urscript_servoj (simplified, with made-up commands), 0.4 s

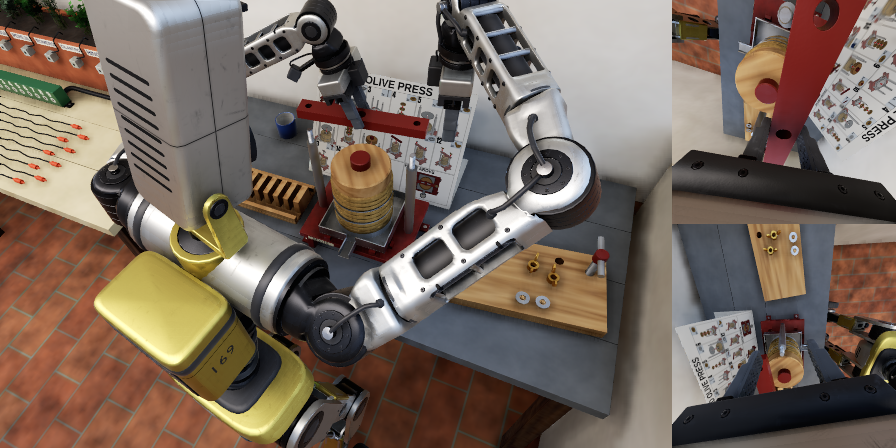R joints 130 34 -106 84 -58 100 119, 451 -170 447, -1 0 -100, -94 -34 1, 62. L joints 87 23 -61 93 90 -99 -5, 462 25 369, 9 -32 -94, 96 27 0, 36. Torso joints 443. Base. Camera -130 -393 999, 44 39 -81, 56 -82 -9
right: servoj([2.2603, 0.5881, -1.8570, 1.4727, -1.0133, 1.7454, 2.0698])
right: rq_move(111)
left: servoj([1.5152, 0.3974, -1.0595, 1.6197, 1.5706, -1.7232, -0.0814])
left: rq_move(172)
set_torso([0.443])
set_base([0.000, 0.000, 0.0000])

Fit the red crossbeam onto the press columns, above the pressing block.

right: servoj([2.2613, 0.5916, -1.8571, 1.4802, -1.0136, 1.7432, 2.0740])
left: servoj([1.5180, 0.3741, -1.0589, 1.6124, 1.6037, -1.7264, -0.1497])
left: rq_move(255)
set_base([0.000, 0.000, 0.0004])
